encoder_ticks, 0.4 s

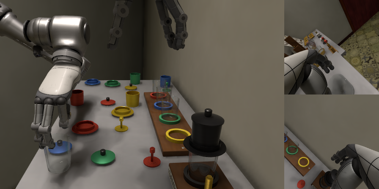R joints 82 55 -54 89 -106 76 -148, 685 -121 296, 0 0 -100, 94 34 0, 104, tips 9 -10 133, 25 112 135, 7 113 135, -11 113 131. L joints 51 18 -49 115 62 -82 -2, 494 -119 96, 0 0 -100, 0 100 0, 70, tips 12 -8 134, 26 -94 135, 7 -94 135, -11 -43 71. Torso joints 679. Camera 704 -569 344, -4 95 -32, 100 5 2
2979,2670,1434,3062,847,2910,363,104,9,-10,133,25,112,135,7,113,135,-11,113,131,2632,2247,1488,3360,2752,1112,2024,70,12,-8,134,26,-94,135,7,-94,135,-11,-43,71,679

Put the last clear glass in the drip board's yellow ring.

2980,2670,1434,3062,847,2910,363,104,9,-10,133,25,112,135,7,113,135,-11,113,131,2610,2247,1473,3352,2735,1128,2005,59,13,-14,134,26,-87,135,7,-87,135,-11,-43,71,678
